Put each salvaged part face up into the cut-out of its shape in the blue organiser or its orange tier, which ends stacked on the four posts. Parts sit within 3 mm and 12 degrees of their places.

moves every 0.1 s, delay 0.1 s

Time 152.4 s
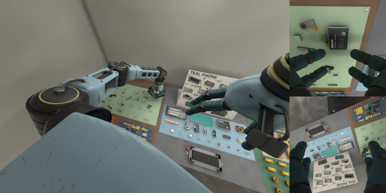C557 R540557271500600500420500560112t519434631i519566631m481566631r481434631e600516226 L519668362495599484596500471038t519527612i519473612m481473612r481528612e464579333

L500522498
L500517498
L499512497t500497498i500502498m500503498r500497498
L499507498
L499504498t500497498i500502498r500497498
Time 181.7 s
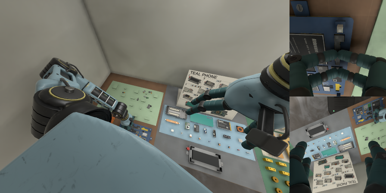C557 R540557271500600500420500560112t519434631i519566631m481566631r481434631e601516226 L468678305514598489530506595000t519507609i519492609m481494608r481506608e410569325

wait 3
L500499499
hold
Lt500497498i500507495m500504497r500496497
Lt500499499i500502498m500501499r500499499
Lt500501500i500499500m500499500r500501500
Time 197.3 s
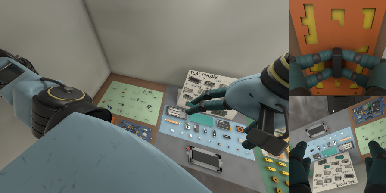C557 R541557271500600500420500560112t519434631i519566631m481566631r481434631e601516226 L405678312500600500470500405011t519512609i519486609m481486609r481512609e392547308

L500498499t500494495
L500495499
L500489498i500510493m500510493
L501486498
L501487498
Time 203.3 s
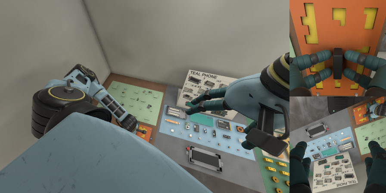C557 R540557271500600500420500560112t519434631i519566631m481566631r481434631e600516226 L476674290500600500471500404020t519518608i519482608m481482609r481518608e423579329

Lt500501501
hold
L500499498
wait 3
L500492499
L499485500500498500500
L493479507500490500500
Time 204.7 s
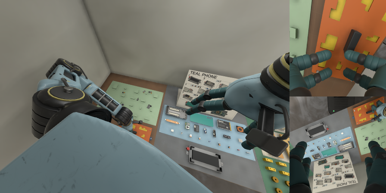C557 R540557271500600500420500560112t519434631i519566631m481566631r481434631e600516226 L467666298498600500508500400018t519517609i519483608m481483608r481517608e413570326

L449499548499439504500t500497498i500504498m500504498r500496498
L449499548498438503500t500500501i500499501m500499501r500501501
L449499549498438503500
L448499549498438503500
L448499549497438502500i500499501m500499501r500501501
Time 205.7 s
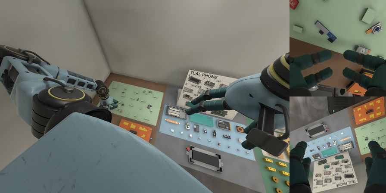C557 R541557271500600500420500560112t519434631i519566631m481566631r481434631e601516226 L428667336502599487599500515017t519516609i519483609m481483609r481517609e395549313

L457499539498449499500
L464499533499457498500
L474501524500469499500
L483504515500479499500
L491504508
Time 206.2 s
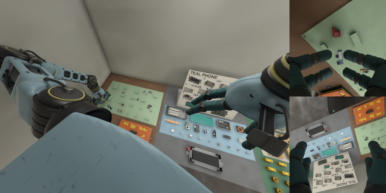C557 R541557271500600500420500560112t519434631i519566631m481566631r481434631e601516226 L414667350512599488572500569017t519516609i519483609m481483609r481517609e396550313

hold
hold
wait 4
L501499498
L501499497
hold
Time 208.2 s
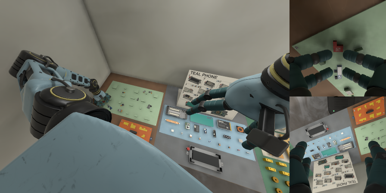C557 R541557271500600500420500560112t519434631i519566631m481566631r481434631e601516226 L413678351513598488568500574013t519514609i519485609m481485609r481515609e400557318

Lt500495500i500505500m500505500r500495500
Lt500495500i500505500m500505500r500495500
Lt500499500i500501500m500505500r500495500
Lt500500499i500500499m500505500r500495500
Lm500505500r500495500
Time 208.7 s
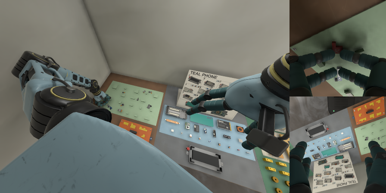C557 R541557271500600500420500560112t519434631i519566631m481566631r481434631e601516226 L413679351513599489568500574007t519511610i519488610m481492609r481508609e400558319

Lt500497498i500504497m500501498r500499498
Lt500495497i500506496m500503496r500497496
Lt500494496i500509495m500505494r500495494
L500498498t500494497m500505496r500495496
L500495498
L500491499
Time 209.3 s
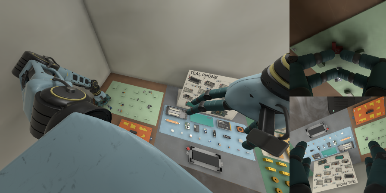C557 R541557271500600500420500560112t519434631i519566631m481566631r481434631e601516226 L413679351513599489568500574007t519511609i519488609m481494607r481506607e401558319

L500487499
L500488499
hold
hold
hold
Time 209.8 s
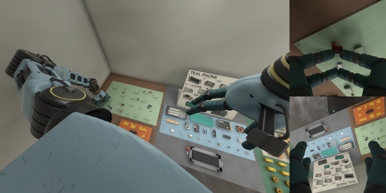C557 R541557271500600500420500560112t519434631i519566631m481566631r481434631e601516226 L413675351513599489568500574006t519510610i519488610m481494607r481506607e399556317

hold
L507497494500499500500
L515494488500498500500
L529492477500496500500
L542491466500494500500
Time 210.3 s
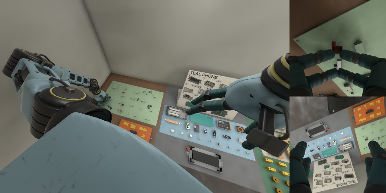C557 R541557271500600500420500560112t519434631i519566631m481566631r481434631e601516226 L415674349513599489567500574006t519510610i519488610m481494607r481506607e399555317

L555491456499492500500
L565491448499491500500
L571491444499490500500
L575490442500489499500
L575490441500489499500
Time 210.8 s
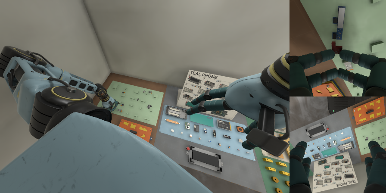C557 R541557271500600500420500560112t519434631i519566631m481566631r481434631e601516226 L437671332513599490559501581006t519510610i519488610m481494607r481506607e397552315

L576489441500489499500
L575490442500488499500
L575490442500488499500
L575490442500488499500e534542523
L575490442500489499500e544548524
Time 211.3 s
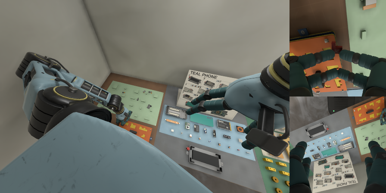C557 R541557271500600500420500560112t519434631i519566631m481566631r481434631e601516226 L465668309514599491546501589006t519510610i519488610m481494607r481506607e401559319

L573491443500489500500
L569494446500490500500
L560501452500491500500
L549509460500492499500
L535513471
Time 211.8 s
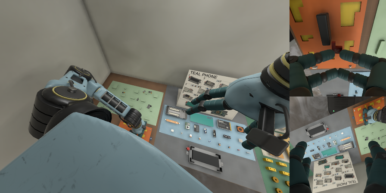C557 R540556271500600500420500560112t519434631i519566631m481566631r481434631e600516226 L491666289515599493534501594006t519510610i519488610m481494607r481506607e420579327

L522513481500496499500
L512509489i500510493
hold
hold
hold
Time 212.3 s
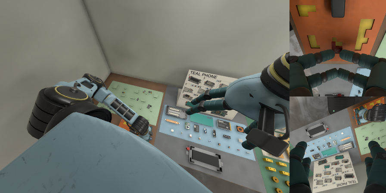C557 R540556271500600500420500560112t519434631i519566631m481566631r481434631e600516226 L499670283516598494530501595006t519510610i519488610m481494607r481506607e430589325

hold
hold
L499500500
L498501500
hold
L499500500
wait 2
L500503499499500500500
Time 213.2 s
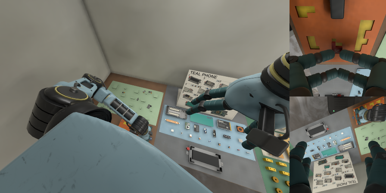C557 R540556271500600500420500560112t519434631i519566631m481566631r481434631e600516226 L499670283516598494530501595006t519510610i519488610m481494607r481506607e430589325

L501507499498500501500
L500509499
L500508499
L500507500
L500506499
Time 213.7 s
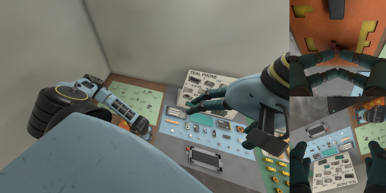C557 R540556271500600500420500560112t519434631i519566631m481566631r481434631e600516226 L499673283515598492530503595006t519510610i519488610m481494607r481506607e430590325

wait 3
L500500499t500496498i500508494m500503498r500497498
Lt500499499i500503498m500501499r500499499
Lt500501500i500499500m500499500r500501500
Lt500504500i500496500m500497500r500503500
Lt500506500i500494500m500495500r500505500
Lt500507500m500493501r500507501
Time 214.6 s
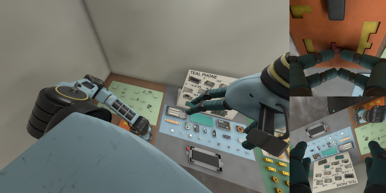C557 R540556271500600500420500560112t519434631i519566631m481566631r481434631e600516226 L499674283515599492530503595009t519512609i519486610m481492607r481508607e431590324

Li500496499m500493501r500507501
Lt500503500i500497499m500495501r500505501
L499499499t500502500i500500499m500497501r500503501
L499496499i500502500
L499491500t500500501e499494504
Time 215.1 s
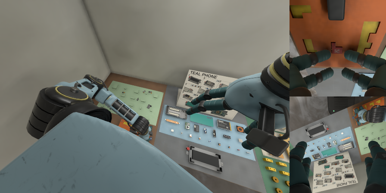C557 R540556271500600500420500560112t519434631i519566631m481566631r481434631e600516226 L499674283515599492530503595020t519518609i519482609m481485609r481515609e430590324

L494486505t500498500r500501500e494488506
L487483513m500499500
L474483526501499500500r500501500
L461483539
L449486550501498500500
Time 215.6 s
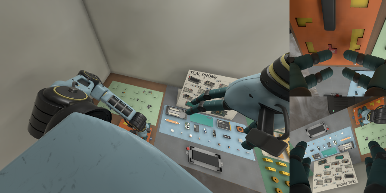C557 R540557271500600500420500560112t519434631i519566631m481566631r481434631e600516226 L494669288516598493529503596016t519516609i519484609m481484609r481516609e426585326

L441489558501498500500
L437492562501498500500
L436494565501498499500
L438495564501498499500
L440496561502498499500
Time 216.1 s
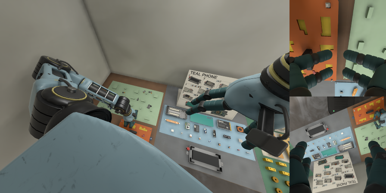C557 R541557271500600500420500560112t519434631i519566631m481566631r481434631e601516226 L472665311516598493527502596016t519516609i519484609m481484609r481516609e406565323

L447497554502498500500
L455499545502498500500
L467501533
L478503522
L488503512
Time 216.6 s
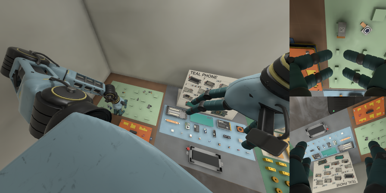C557 R541557271500600500420500560112t519434631i519566631m481566631r481434631e601516226 L454665330517598495525500597016t519516609i519484609m481484609r481516609e398553317

hold
L498500501
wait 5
L501499498
hold
hold
hold
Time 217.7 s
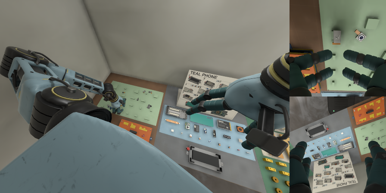C557 R541557271500600500420500560112t519434631i519566631m481566631r481434631e601516226 L452666332517598496525500597016t519516609i519484609m481484609r481516609e398552316

L500505498
L499510498
L499518498
L499522498
L499523498
L500521498
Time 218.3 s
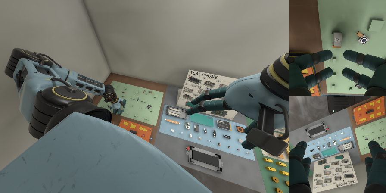C557 R541557271500600500420500560112t519434631i519566631m481566631r481434631e601516226 L452670332517598495525500597016t519516609i519484609m481484609r481516609e399555318

L500516498
L500512498t500495500i500505500m500505500r500495500
L501507498
L500504499t500495500i500505500
Lt500495500i500505500m500505500r500495500
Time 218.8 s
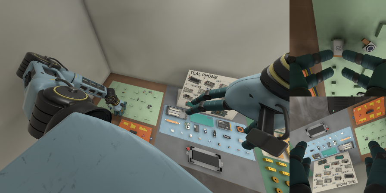C557 R541557271500600500420500560112t519434631i519566631m481566631r481434631e601516226 L452677332517598495525500597010t519513609i519487609m481486609r481514609e402560320

Lt500495500i500505500m500505500r500495500
Lt500501500i500501500m500505500r500495500
Lt500501499i500500499m500505500r500495500
Lt500498498i500502498m500500499r500500499
Lt500496498i500505497m500502498r500498498
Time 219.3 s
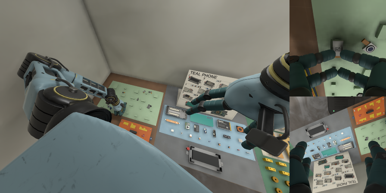C557 R541557271500600500420500560112t519434631i519566631m481566631r481434631e601516226 L452677332517599496525500597006t519511609i519489609m481493609r481507609e402560320

Lt500494498i500507496m500504496r500496496
Lt500494497i500509495m500506496r500494496
L500498498m500505496r500495496
L500496498
L500491498t500494496
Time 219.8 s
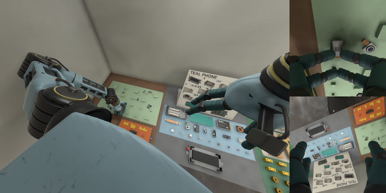C557 R541557271500600500420500560112t519434631i519566631m481566631r481434631e601516226 L452677332517599496525500597006t519511609i519489610m481494607r481506607e402560320

L501487499
L501489499
hold
L500497498
L500498499
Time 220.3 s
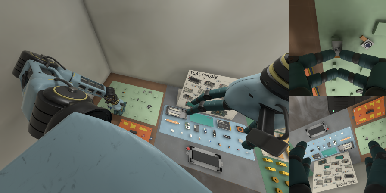C557 R541557271500600500420500560112t519434631i519566631m481566631r481434631e601516226 L452674332517598496525500597006t519510609i519488610m481494607r481506607e400558319

hold
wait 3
L503496493500501500500
L507492487
L513489475499501500500
L520487463499502500500
